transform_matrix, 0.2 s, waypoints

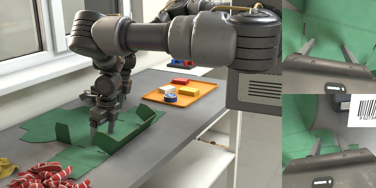R 664 -175 23, 22 7 -97, -7 -99 -9, 50. L 580 59 16, 21 -2 -98, -8 -100 0, 90. Base. Camera -43 932 547, 44 -83 -34, -89 -45 -4
right matrix: 0.974 -0.071 0.216 0.664 -0.089 -0.993 0.073 -0.175 0.209 -0.090 -0.974 0.023; gripper: 0.050
left matrix: 0.974 -0.077 0.215 0.580 -0.076 -0.997 -0.017 0.059 0.215 0.000 -0.977 0.016; gripper: 0.090
base: 0.000 0.000 0.000

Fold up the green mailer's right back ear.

right matrix: 0.974 -0.072 0.213 0.667 -0.089 -0.993 0.073 -0.176 0.207 -0.090 -0.974 0.020
left matrix: 0.975 -0.077 0.208 0.580 -0.075 -0.997 -0.018 0.059 0.209 0.002 -0.978 0.003
